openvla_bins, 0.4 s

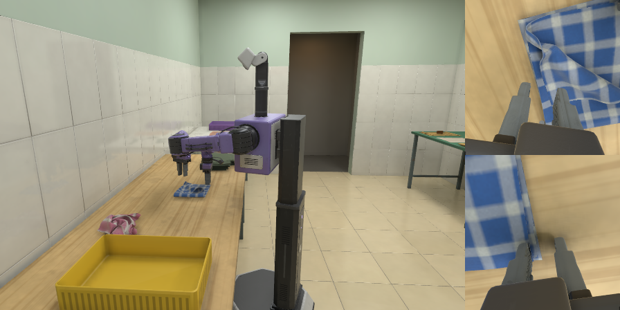R -150 164 1828, 1 97 24, 6 -24 97, 29. L -290 108 1737, 0 97 25, 87 12 -47, 29. Base. Camera 616, -1 -97 -24

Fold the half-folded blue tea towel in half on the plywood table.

128 128 128 128 128 128 79 128 132 114 128 77 114 78 128 128 128
